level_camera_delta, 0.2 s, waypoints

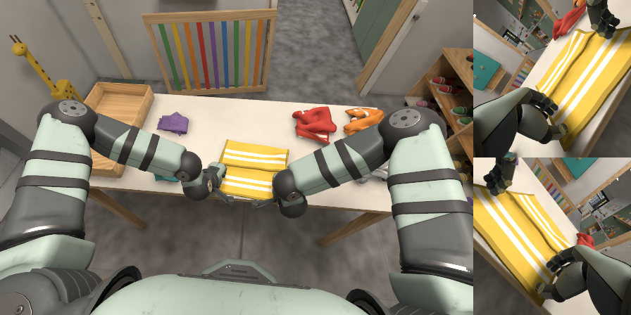R 128 656 277, -1 100 4, 11 -4 99, 31, tips 13 18 104, 18 60 105, 4 62 105, -11 61 102. L -55 655 312, 1 100 5, -28 5 -96, 27, tips 13 -20 104, 18 -60 105, 3 -60 105, -11 -61 102. Base. Head 5 58. Camera 686, 0 85 53, 100 0 0

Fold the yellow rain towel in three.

R499506494500501500497t500502500i500498500m500498500r500500500 L501506495500499500502t500501500i500499500m500500500r500500500 B500500500
